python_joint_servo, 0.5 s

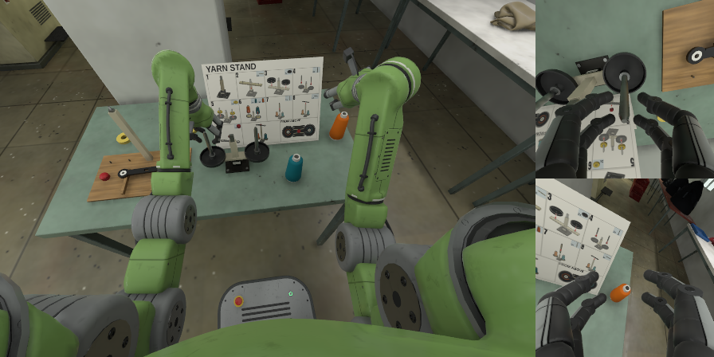R joints 10 -24 91 73 32 -103 90, 602 -296 281, 81 -16 -57, 15 -88 45, 62, tips 18 -44 147, 18 34 147, -18 33 146, -18 -36 147. L joints -7 8 76 40 60 -146 -36, 599 128 151, 22 -4 -98, 22 97 0, 33, tips 18 25 146, 18 -24 147, -18 -21 146, -18 21 146. Torso joints 572. Base. Camera 102 -9 645, 53 -7 -85, -12 -99 0
right.servo_j([0.183, -0.418, 1.594, 1.277, 0.553, -1.797, 1.562])
right.gripper.move(0.062)
right.move_thumb(0.018, -0.044, 0.147)
right.move_index(0.018, 0.034, 0.147)
right.move_middle(-0.018, 0.033, 0.146)
right.move_ring(-0.018, -0.036, 0.147)
left.servo_j([-0.126, 0.146, 1.331, 0.701, 1.045, -2.554, -0.635])
left.gripper.move(0.033)
left.move_thumb(0.018, 0.025, 0.146)
left.move_index(0.018, -0.024, 0.147)
left.move_middle(-0.018, -0.021, 0.146)
left.move_ring(-0.018, 0.021, 0.146)
torso.move(0.572)
base.move(0.000, 0.000, 0.000)

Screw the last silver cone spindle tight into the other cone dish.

right.servo_j([-0.007, -0.460, 1.496, 1.376, 0.536, -1.863, 0.831])
right.gripper.move(0.036)
right.move_thumb(0.018, -0.031, 0.146)
right.move_index(0.018, 0.021, 0.145)
right.move_middle(-0.018, 0.020, 0.145)
right.move_ring(-0.018, -0.020, 0.145)
left.servo_j([-0.056, -0.184, 1.273, 1.164, 0.919, -2.153, -1.094])
left.gripper.move(0.034)
left.move_index(0.018, -0.025, 0.146)
left.move_middle(-0.018, -0.025, 0.147)
left.move_ring(-0.018, 0.025, 0.146)
torso.move(0.574)
